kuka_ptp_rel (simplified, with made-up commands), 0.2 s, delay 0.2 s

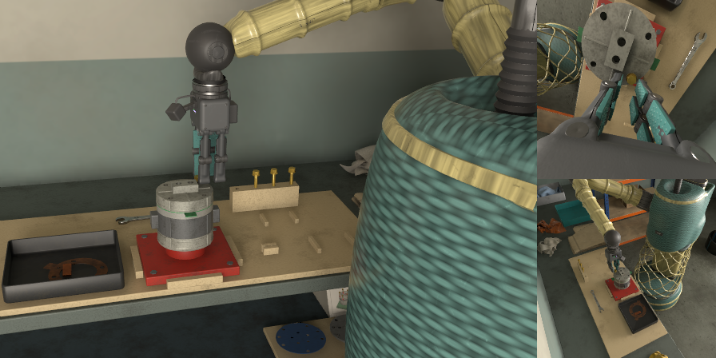R joints 125 34 61 114 114 72 3, 643 -64 180, 1 1 -100, 92 -40 0, 23. Torso joints 552. Base. Camera -247 658 642, 66 -65 -38, -69 -72 3

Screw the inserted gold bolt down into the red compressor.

PTP_REL {A1 -2.15, A2 0.19, A3 2.35, A4 -1.14, A5 -1.40, A6 1.91, A7 -22.15}
GRIP(18.5)
